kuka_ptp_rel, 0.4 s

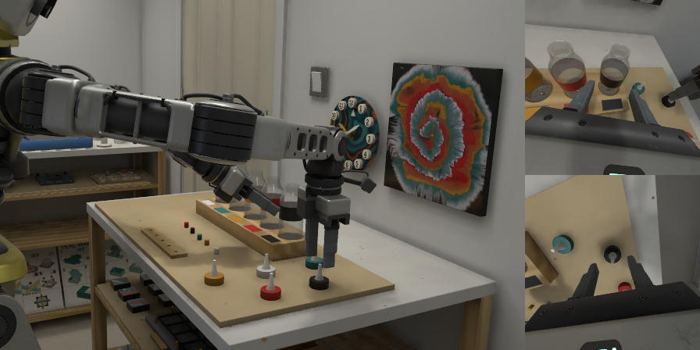R joints 82 67 -91 84 -92 80 -148, 459 -423 74, 0 0 -100, -26 -97 0, 52. L joints 80 -13 -101 75 27 -61 83, 502 -227 120, 73 -38 -57, -47 -89 0, 62. Torso joints 436. Base. Camera -306 -1143 448, 64 74 -21, 76 -65 3

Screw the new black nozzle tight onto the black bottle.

R: PTP_REL {A1 -3.35, A2 -1.24, A3 -0.76, A4 -1.98, A5 -0.72, A6 -3.98, A7 -0.53}
L: PTP_REL {A1 -3.31, A2 -4.38, A3 -0.84, A4 -12.93, A5 -0.17, A6 7.47, A7 -3.51}
